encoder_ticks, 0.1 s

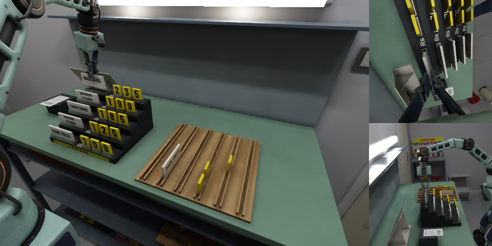R joints -24 44 -1 55 12 78 112, 598 310 235, -1 21 -98, -100 1 1, 7. Torso joints 372. Base. Camera -7 -391 505, 78 32 -53, 39 -92 1
1775,2543,2040,2670,2189,2932,3318,7,372,0,0,2048

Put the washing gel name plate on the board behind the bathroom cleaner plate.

1776,2543,2040,2676,2190,2927,3316,0,372,0,0,2048
